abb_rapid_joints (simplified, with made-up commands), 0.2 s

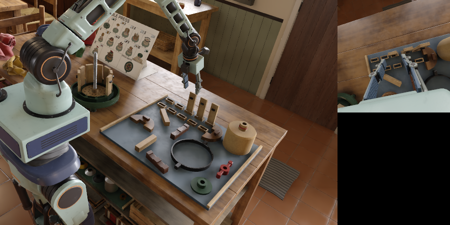R joints 9 45 -5 91 19 24 -29, 667 -114 177, 37 0 -93, 2 -100 0, 54. Torso joints 457. Base. Camera -375 -702 830, 69 45 -56, 63 -77 15
MoveAbsJ [8.9,44.7,-4.6,91.0,19.1,24.3,-28.6], v10, fine, tool0;
g_MoveTo 53.8;
Set_torso [457.0];
Set_base [0.0,0.0,0.0];

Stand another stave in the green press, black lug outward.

MoveAbsJ [9.3,48.3,-3.7,89.1,19.7,21.9,-28.6], v150, fine, tool0;
Set_base [0.1,0.0,0.0];
